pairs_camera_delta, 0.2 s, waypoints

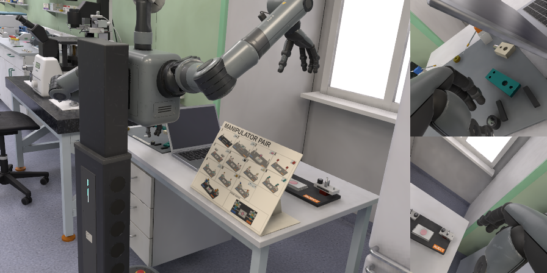R 293 -223 1347, -7 95 31, 85 -10 52, 96, tips 17 -13 122, 29 106 123, 6 107 125, -18 107 121. L -263 -14 2085, -8 95 30, -65 18 -74, 34, tips 17 -21 123, 26 -72 125, 6 -72 125, -13 -40 66. Base. Camera 715, 7 -95 -31

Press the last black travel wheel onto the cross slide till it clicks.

R: position x=+0 y=+0 z=+1 rotation rx=-0.1 ry=-0.2 rz=-0.1 thumb thumb_x=+0 thumb_y=+0 thumb_z=+0 index index_x=+0 index_y=+0 index_z=+0 middle middle_x=+0 middle_y=+0 middle_z=+0 ring ring_x=+0 ring_y=+0 ring_z=+0 | L: position x=+1 y=+0 z=+0 rotation rx=-0.1 ry=+0.0 rz=+0.0 grip=+1 thumb thumb_x=+0 thumb_y=+0 thumb_z=+0 index index_x=+0 index_y=-1 index_z=+0 middle middle_x=+0 middle_y=+0 middle_z=+0 ring ring_x=+0 ring_y=+0 ring_z=+0 | base forward=+0 left=+0 turn_left=+0.0
